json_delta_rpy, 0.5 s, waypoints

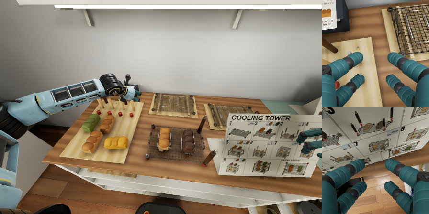R 352 -481 1081, 17 -4 -99, -21 -98 0, 27, tips 19 -22 131, 19 21 131, -19 21 131, -19 -21 131. L 616 219 1030, 63 -11 -77, -17 -99 0, 32, tips 19 24 131, 19 -24 131, -19 -24 131, -19 24 131. Base. Head 6 44. Camera 135 8 1431, 72 8 -69, 10 -99 0

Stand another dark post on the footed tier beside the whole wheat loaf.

{"right": {"position": {"x": 0.0, "y": 0.2, "z": 0.2}, "thumb": {"thumb_x": 0.0, "thumb_y": 0.0, "thumb_z": 0.3}, "index": {"index_x": 0.0, "index_y": 0.3, "index_z": 0.1}, "middle": {"middle_x": 0.0, "middle_y": 0.3, "middle_z": 0.1}, "ring": {"ring_x": 0.0, "ring_y": -0.3, "ring_z": 0.1}}, "left": {"position": {"x": 90.9, "y": 126.2, "z": -15.7}, "rotation": {"roll": 0.1, "pitch": -0.2, "yaw": 9.7}, "index": {"index_x": 0.0, "index_y": -0.4, "index_z": -0.1}, "middle": {"middle_x": 0.0, "middle_y": 0.6, "middle_z": -0.8}, "ring": {"ring_x": 0.0, "ring_y": -0.7, "ring_z": -0.8}}, "base": {"forward": -0.2, "left": 0.0, "turn_left": 0.0}, "head": {"pan": -0.1, "tilt": 0.0}}
